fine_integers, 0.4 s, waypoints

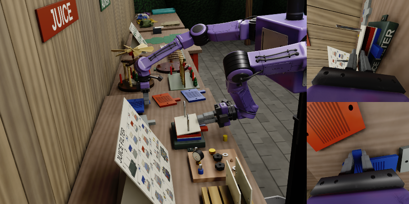R 623 -421 884, -1 0 -100, 11 99 -1, 25. L 431 -30 929, 98 -14 -16, -16 2 -99, 13. Base. Camera 761 1123 1548, -10 -91 -40, -99 15 -8
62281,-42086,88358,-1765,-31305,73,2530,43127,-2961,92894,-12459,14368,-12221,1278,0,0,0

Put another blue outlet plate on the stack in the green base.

57259,-32990,96481,-1767,-31318,29,1,46584,6198,95786,-14496,16676,-10217,1276,-15,0,-1
